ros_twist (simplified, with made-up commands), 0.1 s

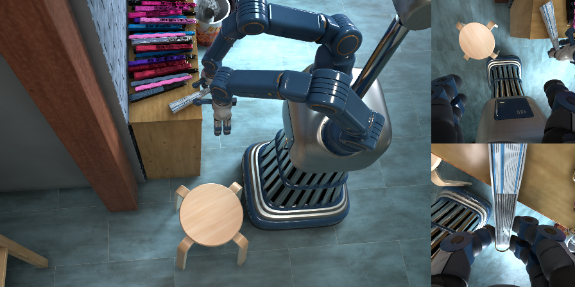R 454 -221 756, 0 0 -100, 43 -90 0, 14, tips 0 -19 115, 15 18 118, -15 17 117. L 454 49 1054, 0 -5 -100, 1 -100 5, 106, tips 0 65 116, 15 -63 118, -15 -63 118. Camera 578 726 2392, -7 -39 -92, -100 8 4

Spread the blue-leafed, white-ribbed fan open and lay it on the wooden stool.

right_twist: {linear: {x: -0.035, y: 0.023, z: 0.136}, angular: {x: 0.18, y: 0.05, z: 0.00}}
right_gripper: {position: 0.000}
right_thumb: {thumb_x: 0.000, thumb_y: 0.000, thumb_z: 0.010}
right_index: {index_x: 0.000, index_y: 0.000, index_z: 0.000}
right_middle: {middle_x: 0.000, middle_y: 0.000, middle_z: 0.000}
left_twist: {linear: {x: 0.077, y: 0.038, z: -0.068}, angular: {x: -0.54, y: 0.07, z: 0.09}}
left_gripper: {position: 0.088}
left_thumb: {thumb_x: 0.000, thumb_y: -0.040, thumb_z: -0.008}
left_index: {index_x: 0.000, index_y: 0.033, index_z: -0.009}
left_middle: {middle_x: 0.000, middle_y: 0.033, middle_z: -0.009}
